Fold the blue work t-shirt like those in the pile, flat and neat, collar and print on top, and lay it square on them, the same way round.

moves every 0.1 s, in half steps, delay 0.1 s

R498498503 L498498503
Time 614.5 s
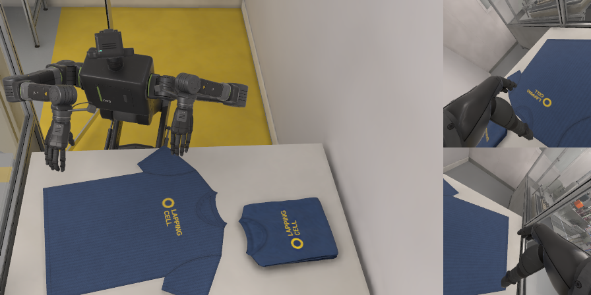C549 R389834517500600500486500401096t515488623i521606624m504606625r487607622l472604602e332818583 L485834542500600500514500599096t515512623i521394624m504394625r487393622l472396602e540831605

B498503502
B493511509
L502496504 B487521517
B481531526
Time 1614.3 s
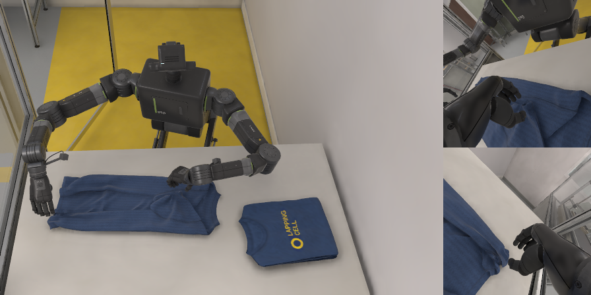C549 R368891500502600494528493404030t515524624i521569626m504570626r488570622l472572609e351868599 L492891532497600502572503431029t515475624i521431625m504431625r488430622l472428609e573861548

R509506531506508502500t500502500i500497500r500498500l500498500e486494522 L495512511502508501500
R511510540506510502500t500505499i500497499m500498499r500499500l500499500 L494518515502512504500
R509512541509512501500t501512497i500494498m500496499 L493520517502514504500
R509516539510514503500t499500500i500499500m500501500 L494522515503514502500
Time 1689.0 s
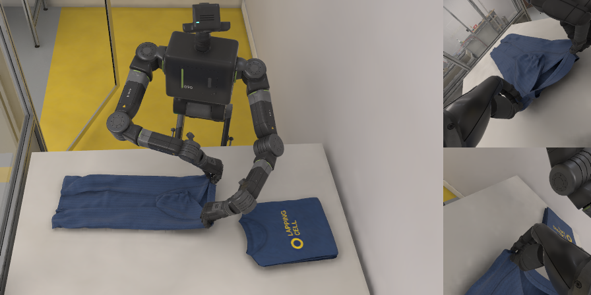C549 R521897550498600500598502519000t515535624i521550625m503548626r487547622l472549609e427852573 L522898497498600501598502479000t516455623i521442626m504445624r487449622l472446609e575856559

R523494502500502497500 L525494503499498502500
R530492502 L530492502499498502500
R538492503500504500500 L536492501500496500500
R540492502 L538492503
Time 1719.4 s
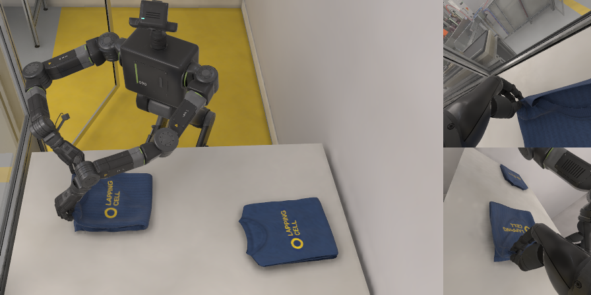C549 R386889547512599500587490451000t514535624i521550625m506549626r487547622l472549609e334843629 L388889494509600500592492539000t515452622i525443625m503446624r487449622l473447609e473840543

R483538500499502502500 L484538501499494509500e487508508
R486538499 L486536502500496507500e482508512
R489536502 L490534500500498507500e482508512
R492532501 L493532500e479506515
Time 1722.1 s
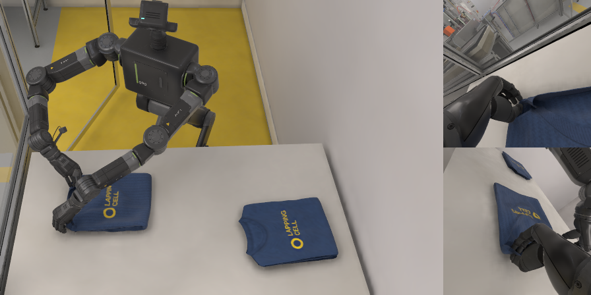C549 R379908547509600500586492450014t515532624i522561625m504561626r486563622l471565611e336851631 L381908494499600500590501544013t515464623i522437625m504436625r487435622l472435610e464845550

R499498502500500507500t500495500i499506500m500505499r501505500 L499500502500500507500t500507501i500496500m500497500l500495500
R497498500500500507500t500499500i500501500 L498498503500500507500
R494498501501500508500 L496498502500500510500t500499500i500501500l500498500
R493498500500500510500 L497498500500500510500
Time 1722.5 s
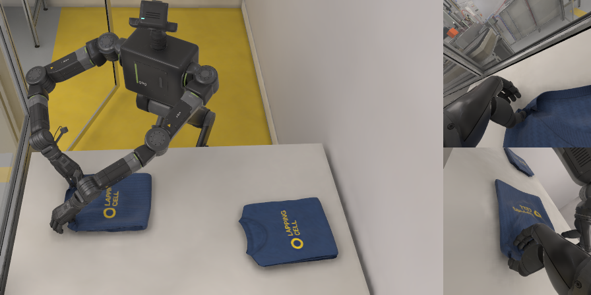C549 R378908547504600500587496450031t515524624i521570626m504569625r488569622l472572610e336850631 L380908494494600500589505544031t515476625i521430625m504430625r487431621l472429610e466846549

R494496501500500510500 L496498502499500509500
R494498501500500510500 L494498501499500509500
R492498501499500512500 L492496501501500513500
R488496499499500514500 L490496503501502516500e499502502
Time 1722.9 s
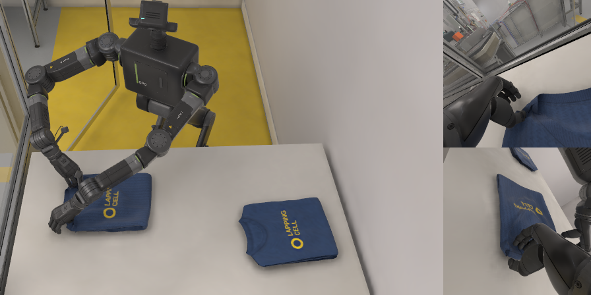C549 R376908547497600500587502450030t515524624i521569626m504569625r488569622l472572610e336849630 L378908493487599500589511544029t515475624i521431625m504430625r487431621l472428609e467848549

R486496499500498517500 L489496502500502517500e498504503
R486496499500498517500 L487496501498502516500e493506507
R487496501501498516500 L486496502500500517500
R486492499501500516500 L486494502500500517500
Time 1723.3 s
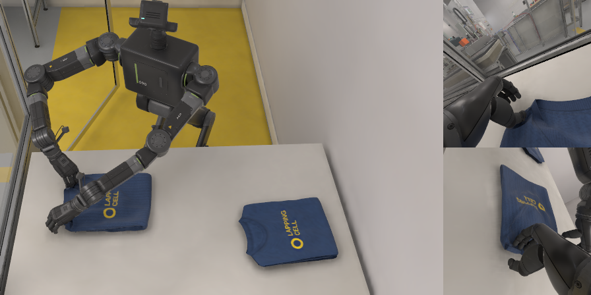C549 R373908547486599500586512451030t515524624i521569626m504569625r488569622l472572610e336847629 L375908493476597500588521543029t515475624i521431625m504430625r487430621l472428609e467849550

R488490499499500514500 L489490502499502514500
R492488501499498512500 L492486501499502509500
R493480503500498510500 L494478501498502506500
R493472503501500508500e496478495 L494470501498502506500
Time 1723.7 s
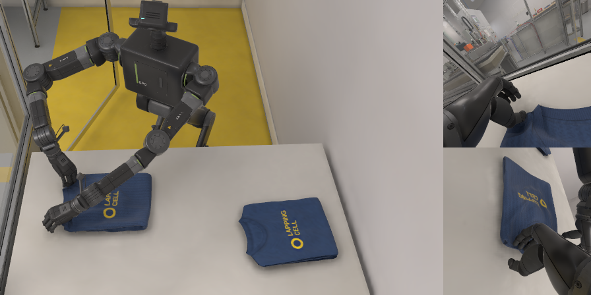C549 R370906547478597500585519451030t515524624i521569626m504569625r488569622l472572610e335845628 L372906493468595500586528542029t515475624i521431625m504430625r487430621l472428609e465850552

R497464500 L499464502e512484484
R500460500 L502460501500502500500e514476481
R506458502 L508456503499502494500
R510454503500500497500 L509454504500504493500
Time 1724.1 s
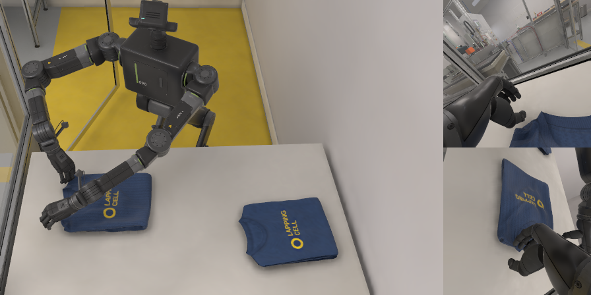C549 R369900547475597501585522451030t515524624i521569626m504569625r488569622l472572610e334840628 L370900493467594500586530541029t515475624i521431625m504430625r487430621l472428609e467847549

R514452501 L515452503499504492500
R517452500501500496500 L518452503499502492500
R519458501501500496500 L519456504500502493500
R516462502 L518462503502502494500
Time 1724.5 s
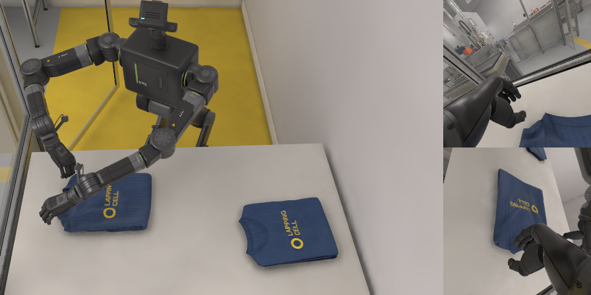C549 R371891547477597501585520451030t515524624i521569626m504569625r488569622l472572610e334838628 L373891493473596500589525539029t515475624i521431625m504430625r487430621l472428609e472841544

R513472502500500497500 L515470503501502496500
R509478501 L510478503
R506488502 L508486503
hold
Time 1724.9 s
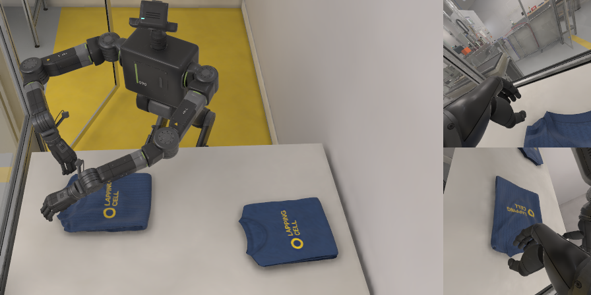C549 R373886547479598500585518451030t515524624i521569626m504569625r488569622l472572610e333836627 L375886493475597501590523538029t515475624i521431625m504430625r487430621l472428609e475838542

L503496502
hold
hold
B499500503
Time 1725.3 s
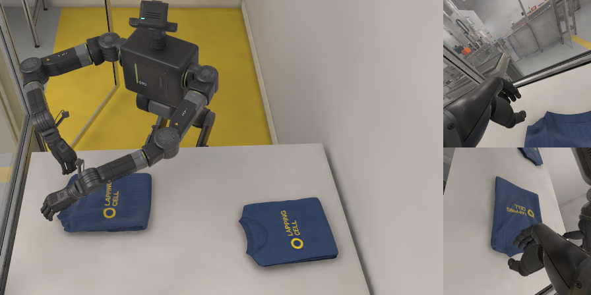C549 R373886547479598500585518451030t515524624i521569626m504569625r488569622l472572610e333836627 L375886493475597501590523538029t515475624i521431625m504430625r487430621l472428609e476837541

B497500510
R504496501 B493500521
B489500532
B485499542
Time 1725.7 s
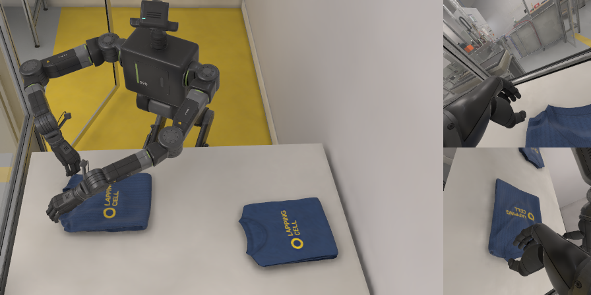C549 R379886545479598500587518455030t515524624i521569626m504569625r488569622l472572610e335836625 L383886491476597500588522542029t515475624i521431625m504430625r487430621l472428609e480837543

L505496504 B482499551
B479499559
B477498566
B475498572
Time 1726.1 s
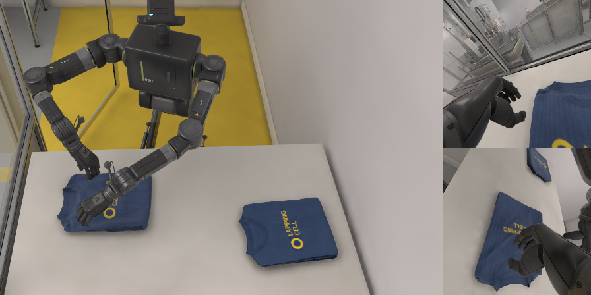C549 R398886540480598496594518470030t515524624i521569626m504569625r488569622l472572610e341836613 L411886488476597495580523556029t515475624i521431625m504430625r487430621l472428609e497837554

B474498575
B474498577
B474497577
B473498578
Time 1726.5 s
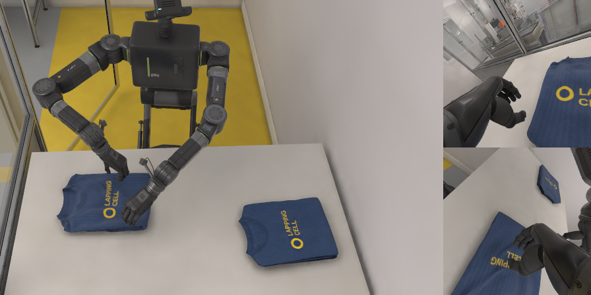C549 R427886540481598491598518492030t515524624i521569626m504569625r488569622l472572610e354836597 L451886492477597490565523573029t515475624i521431625m504430625r487430621l472428609e519837575

B474498574
B476498569
B478498564
B481499557
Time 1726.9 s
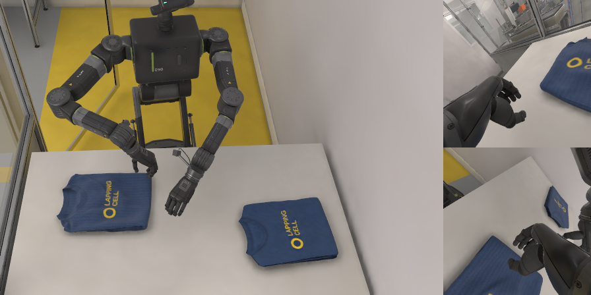C549 R453886545483598487597519514030t515524624i521569626m504569625r488569622l472572610e370836585 L488886504480597485547523585029t515475624i521431625m504430625r487430621l472428609e535837601

B484499548
B487499538
B490500528
B494500518
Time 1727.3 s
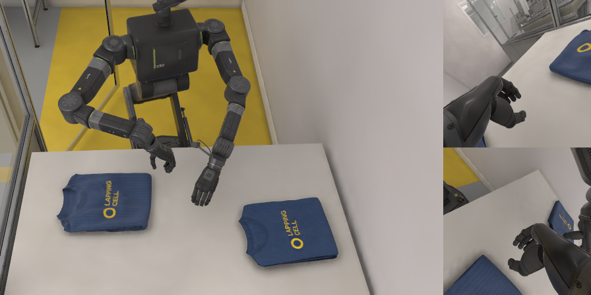C549 R469886551485598485594519528030t515524624i521569626m504569625r488569622l472572610e382836579 L508886515482597483535523591029t515475624i521431625m504430625r487430621l472428609e543837619

B497500508
hold
hold
hold
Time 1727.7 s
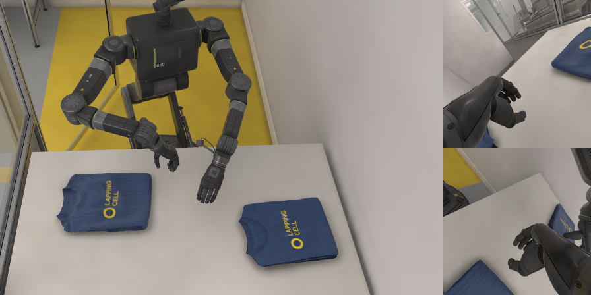C549 R471886552485598485594518530030t515524624i521569626m504569625r488569622l472572610e385836578 L512886518483597482533523592029t515475624i521431625m504430625r487430621l472428609e544837624

hold
R497494500500502500500t500497500i500503500m500503500r500503500l500503500 L501494508t500503500i500497500m500497500r500497500l500497500
R492492494t500495500i500505500m500505500r500505500l500505500 L500494510500502500500t500505500i500495500m500495500r500495500l500495500
R485490489502504501500t500496500r500505500 L499492514498502499500
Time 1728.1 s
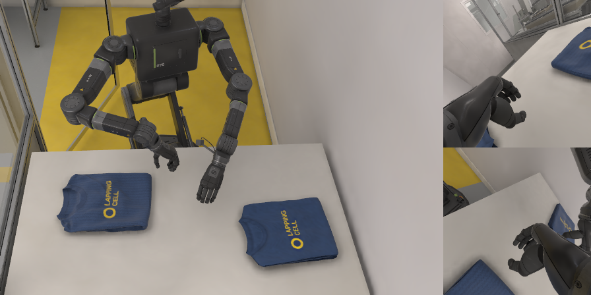C549 R471885552485598485594518529033t515522624i521571626m504571625r488571622l472574610e385836578 L512886518483597482533523592033t515477624i521429625m504429625r487429622l472426609e545837624

R481488486503506500500 L499488519500504497500t500503500
R475484480503510500500 L501486523500504497500
R472480474504510501500 L496484526500504497500
R468478469504512501500 L492482531498506496500
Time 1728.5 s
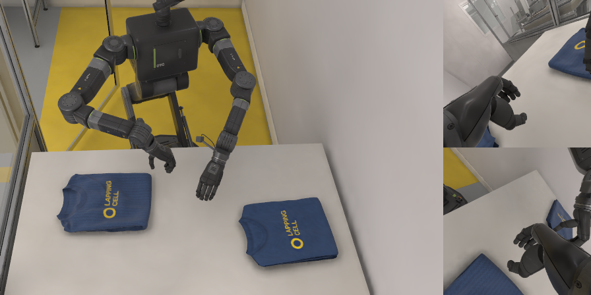C549 R466883548485598488595518525040t515520624i521574626m504574625r488575622l472577610e382835578 L511884521484597482535522591040t515481624i521426625m504426625r487426622l472423609e549836626

R466476468504514501500 L488478533498508496500
R466476465504514501500 L484478535499508494500
R468474462506514502500 L479478536499506494500
R474474461506514502500 L477476535499506494500
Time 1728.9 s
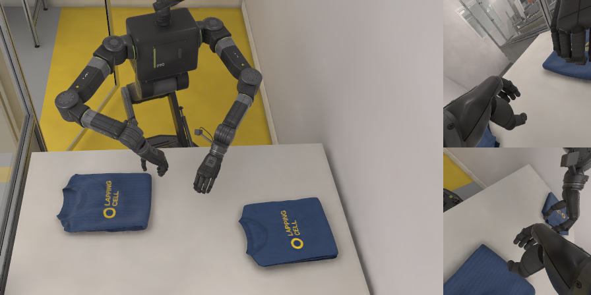C549 R459879541484598493597517517040t515520624i521574626m504574625r488575622l472577610e380833579 L509880527487597482541522589040t515481624i521426625m504426625r487426622l472423609e555834629

R481474462504516501500 L475476534501508496500
R487474461504516501500 L475476534499508494500e512476504
R491474459503514500500 L471474533498508496500e511476505
R493472458501514498500 L468474534500510497500e508480503
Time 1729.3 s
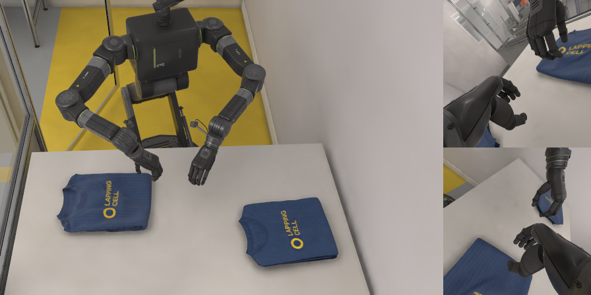C549 R455874533483598499598517507040t515520624i521574626m504574625r488575622l472577610e381831578 L504876534490598482545521587040t515481624i521426625m504426625r487426622l472423609e559830631

R496472458500512500500 L464474536501514498500e503486500
R494472456500512500500 L456472537501516498500
R494470456498514499500 L449470537501516498500
R493472458498514499500 L440468538503516500500
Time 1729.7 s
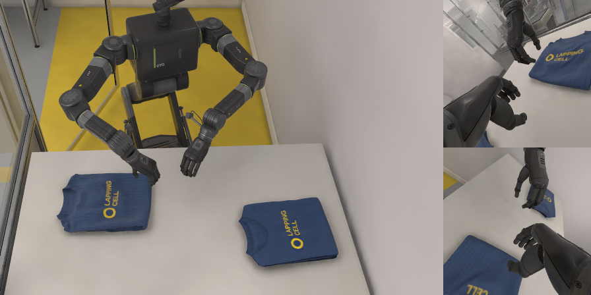C549 R454869524484599501599516498040t515520624i521574626m504574625r488575622l472577610e385829577 L496871540490598483554520582040t515481624i521426625m504426625r487426622l472423609e561826631

R494474461498514499500 L434470536503518500500
R497476463500512500500 L433472535503518500500
R496478465500512500500 L433474531501516498500
R498480472497512500500 L438476524501516498500e468484479
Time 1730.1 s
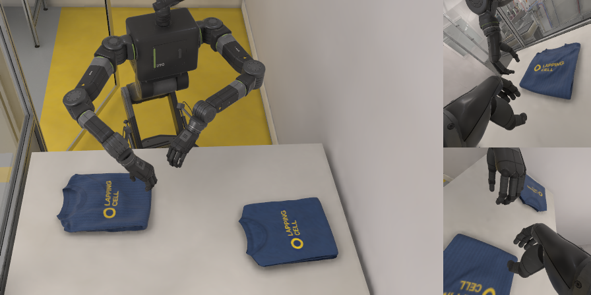C549 R453865516484599503598516489040t515520624i521574626m504574625r488575622l472577610e390826575 L482866547488598486563518575040t515481624i521426625m504426625r487426622l472423609e558823629

R499482474497512500500e518482496 L441478517501516498500e465486480
R501484478499510502500 L445482512503514500500e462492480
R505484479500508500500 L447484508500514500500e461496479
R508488481500508500500 L452488505500512500500
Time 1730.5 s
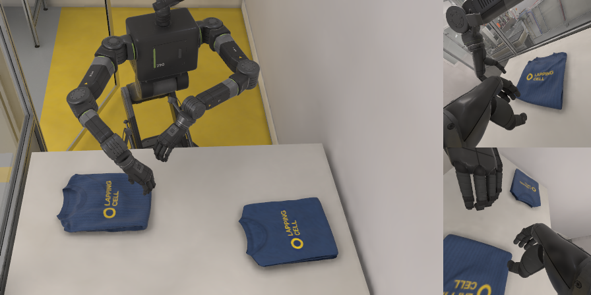C549 R452862510484599503597516482040t515520624i521574626m504574625r488575622l472577610e394823574 L471862550488599488571517569040t515481624i521426625m504426625r487426622l472423609e552821626

R510488483498508499500 L453488503500512500500
R509488487497506500500 L460488501500510500500
R510492490499506502500 L463490500500508500500
R510494493500506500500 L470492498500508500500
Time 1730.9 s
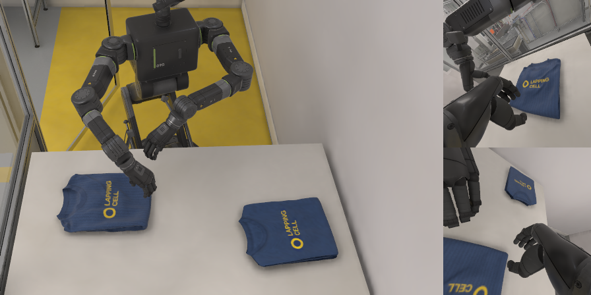C549 R454860506485599504596516477040t515520624i521574626m504574625r488575622l472577610e399822573 L462860550488599489576516563040t515481624i521426625m504426625r487426622l472423609e545820623

R511494495500504500500 L475494497500508500500
R510494497500504500500 L478496496500506500500
R508494499 L481496499500504500500
R507496500 L487496498
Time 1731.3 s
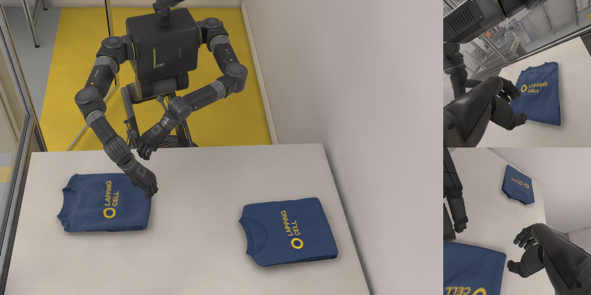C549 R456860505485599505595516474040t515520624i521574626m504574625r488575622l472577610e402821572 L456860548487599490579516559040t515481624i521426625m504426625r487426622l472423609e539821621

R504496501498502499500 L491496499500502500500
L494496501
hold
L500498503
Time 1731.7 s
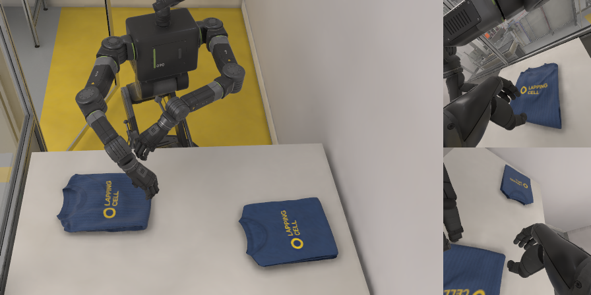C549 R457859504485599504595515473040t515520624i521574626m504574625r488575622l472577610e403820572 L454859548487599491580516559040t515481624i521426625m504426625r487426622l472423609e536821620

hold
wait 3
R500506503e508516499 L500506503e495524496
R500522503500500503500e511542495 L500520503e495558494
R502540504e509568491 L500540503e494588491
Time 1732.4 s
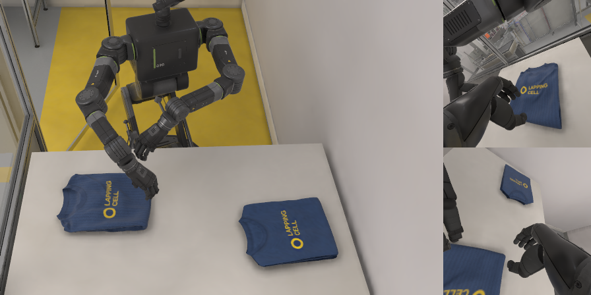C549 R456860504485599504595515473040t515520624i521574626m504574625r488575622l472577610e403821572 L454860548487599491580516559040t515481624i521426625m504426625r487426622l472423609e536823620

R503554502502500501500e507582490 L502552501e494598491
R502556501e504582491 L502556501500502500500e494596491
R500550503e501574491 L503550502e494584491
R500544503e500568490 L502544504e497574490
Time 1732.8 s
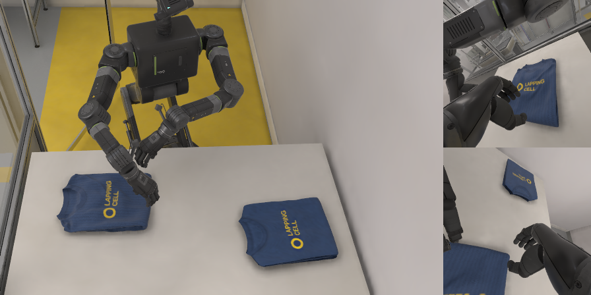C549 R457872504485599505595516473040t515520624i521574626m504574625r488575622l472577610e404836571 L454871547487599491580516558040t515481624i521426625m504426625r487426622l472423609e535841618

R502540504e500564490 L500540503500500500500e498568489
R502542504e501566488 L500542503e498568489
R500540503e501564488 L502540501e499566487
R500542503e501568488 L500542503e499570487
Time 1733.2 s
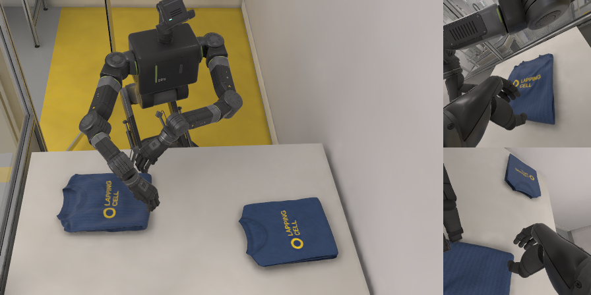C549 R457881504485599505595516473040t515520624i521574626m504574625r488575622l472577610e403850569 L454880547487599491580515558040t515481624i521426625m504426625r487426622l472423609e535855616

R500540503e501568488 L502540504e498570486
R500538503e502568487 L499540504e495572486
R501530506e503566485 L500532503e495570484
R501518506e505560486 L499520504e492560484
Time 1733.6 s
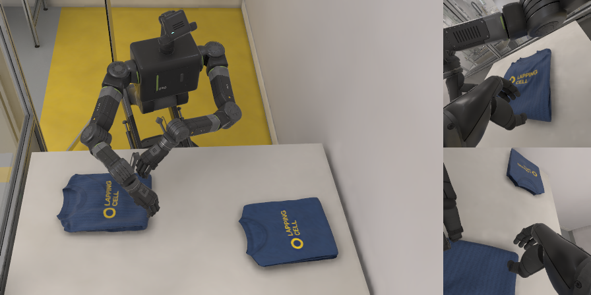C549 R457889504485599505595516473040t515520624i521574626m504574625r488575622l472577610e403864566 L454889548487599492580515558040t515481624i521426625m504426625r487426622l472423609e536869614

R499502504498500499500e509536491 L501504506498500499500e490538490
hold
R501492506
hold
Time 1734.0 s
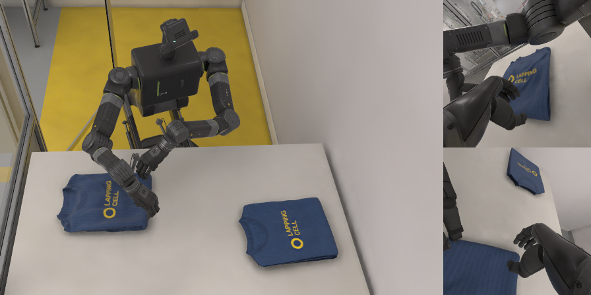C549 R456890504485599504595515473040t515520624i521574626m504574625r488575622l472577610e403872565 L454890548488599491580516558040t515481624i521426625m504426625r487426622l472423609e534878612

hold
hold
R503506502 L502504501
R505512504499498502500 L503510502e510498500
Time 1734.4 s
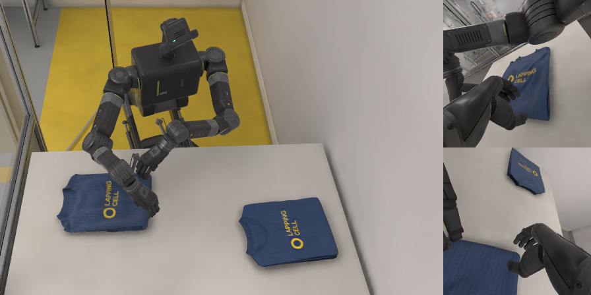C549 R457891504485599505595515473040t515520624i521574626m504574625r488575622l472577610e404872565 L454891548488599491580515558040t515481624i521426625m504426625r487426622l472423609e534878612

R506522505499496502500 L508520503e519494501
R508528503500494500500 L510528500499502502500e522492504
R508532503500494500500 L509532501499504502500e522492504
R508536503500494500500 L507536500e519492504
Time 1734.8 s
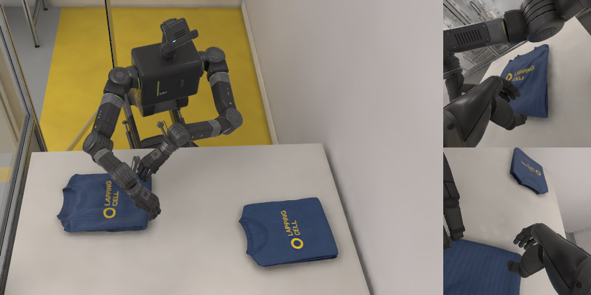C549 R458895504485599504596516476040t515520624i521574626m504574625r488575622l472577610e404874565 L455895548487599491580516557040t515481624i521426625m504426625r487426622l472423609e538877612

R505538504500494500500 L506536502500502500500e516492502
R502536501500494500500 L503536502502502501500e512492501
R499534502 L500534503e507496500
R499530502 L499530502e504500501
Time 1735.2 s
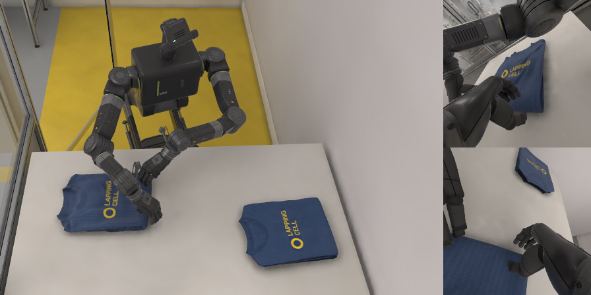C549 R458903504484599504597516480040t515520624i521574626m504574625r488575622l472577610e404877566 L456903548487599492581516556040t515481624i521426625m504426625r487426622l472423609e541875613

R498524503 L499524502e502500501
R498520503 L499520502e500498500
R498512503 L499514502e500494500
R498510503 L500510503e501492498
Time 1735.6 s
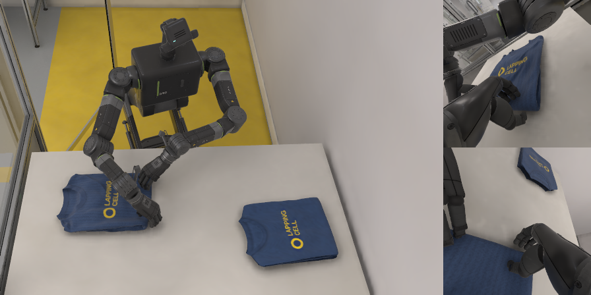C549 R458908504484599503597516480040t515520624i521574626m504574625r488575622l472577610e403880567 L456908547487599492581516556040t515481624i521426625m504426625r487426622l472423609e542875613

L500504503
R500500503
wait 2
R500500503 L500500503
R500502503 L500502503
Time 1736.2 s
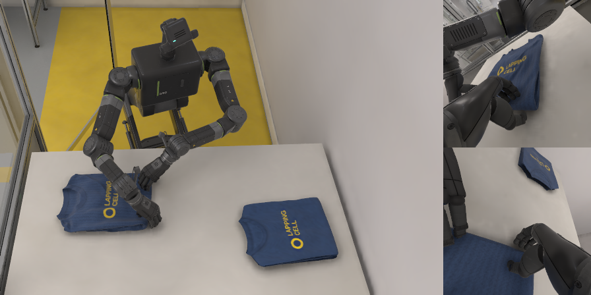C549 R458909504484599504597516480040t515520624i521574626m504574625r488575622l472577610e403881567 L456909547487599492581516556040t515481624i521426625m504426625r487426622l472423609e543874613

R500504503 L500504503
R500504503t499499500 L499506502
R500504503 L499508502
R499504502 L499508502
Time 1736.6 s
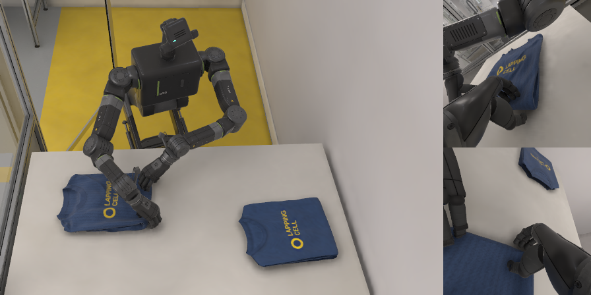C549 R458910504484599503597516480040t515519624i521574625m504574625r488575622l472577610e403881567 L455910547487599492581516556040t515481624i521426625m504426625r487426622l472423609e542874613

hold
R499506502i499501500
hold
Li501499500
